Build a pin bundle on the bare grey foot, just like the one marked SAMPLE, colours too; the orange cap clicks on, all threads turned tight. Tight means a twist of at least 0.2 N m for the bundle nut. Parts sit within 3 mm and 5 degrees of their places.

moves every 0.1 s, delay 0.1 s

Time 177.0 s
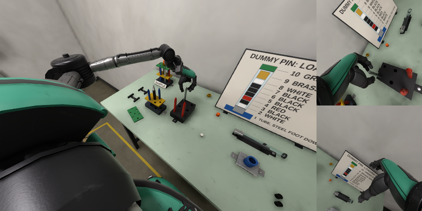C546 R597500316500600500563500577096t515488623i521606624m504606625r487607622l472604602e597494223 L531585358500600500402500481023t515472624i524434625m507434625r490459566l479461560e427536329 E539543

hold
Lt500494500i500504500m500505500
hold
Lt500494500m500505500
Lt500495500i500504500m500505500
Lt500496500i500504500m500505500
Lt500496500i500504500m500505500
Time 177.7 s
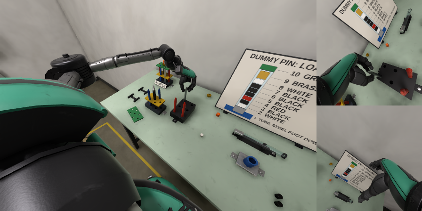C546 R597500316500600500563500577096t515488623i521606624m504606625r487607622l472604602e597494223 L531585358500600500402500481011t515466624i524439625m507440625r490459566l479461560e427536329 E539543

Lt500495500i499504500m500506500
Lt499500500i499504501m500500499
Li500505500
Lt500491497i499502499m499505498r500500499l500500499
Lt502483494i499504497m499509497r500500497l501500497
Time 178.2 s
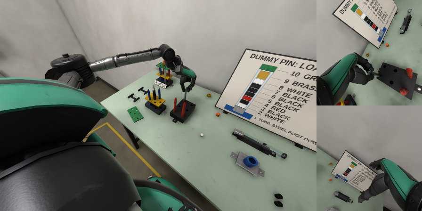C546 R597500316500600500563500577096t515488623i521606624m504606625r487607622l472604602e597494223 L531585359500600500402500481006t515465625i524444626m507443625r490459566l479461560e427536329 E539543

Lt503482494
Lt502485495i499506498r500500497l501499497
Li498508497r500500497l501500497
Lt500488496i498509497l501500498
Lr500500497l500500498
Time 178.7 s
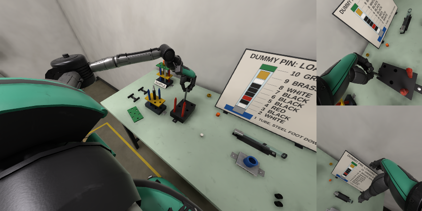C546 R597500316500600500563500577096t515488623i521606624m504606625r487607622l472604602e597494223 L531585358500600500402500481001t516460624i524442626m506446625r490459562l479461556e427536329 E539543

hold
L500493499r500499497l500500498
L500482499e500491501
L500468500r500499497l500499498
L500455500
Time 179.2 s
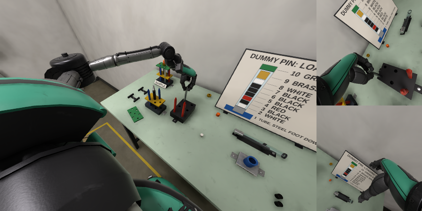C546 R597500316500600500563500577096t515488623i521606624m504606625r487607622l472604602e597494223 L531582358500600500402500481001t516461624i524443625m506446625r490459559l479461553e427535329 E539543

L500447499
L500443499t501486495r500499499l500499499
L499444499t501487495
L497446499500501500500l500499499
L489455497500504500500r499499499l500499500
